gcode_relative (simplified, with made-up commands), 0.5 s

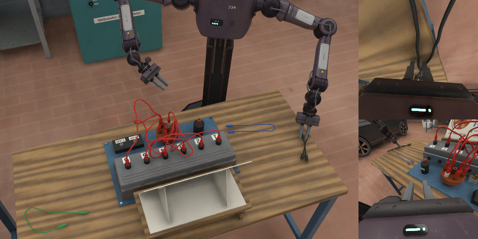R 389 -272 179, 38 81 -45, 90 -43 0, 23. L 498 470 12, 50 -6 -86, 11 99 0, 19. Base. Camera 1816 -38 1590, -65 -7 -76, -12 99 1

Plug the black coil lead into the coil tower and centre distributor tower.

T2 G91 G1 X-0.1 Y-0.1 Z-2.1 A0.0 B0.0 C0.0 S0.3
